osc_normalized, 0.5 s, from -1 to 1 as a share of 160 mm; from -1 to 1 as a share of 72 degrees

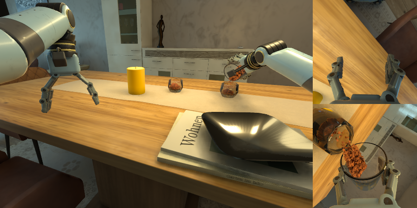R 692 -663 123, 84 -41 -36, 51 36 78, 79. L 634 28 62, -11 0 -99, 0 100 0, 104. Camera 168 -36 232, 86 -36 -37, -39 -92 0

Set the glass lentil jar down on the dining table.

[0.007, -0.029, -0.026, 0.071, 0.016, 0.000, 0.10, 0.000, 0.000, 0.000, 0.000, 0.000, 0.000, -1.00]
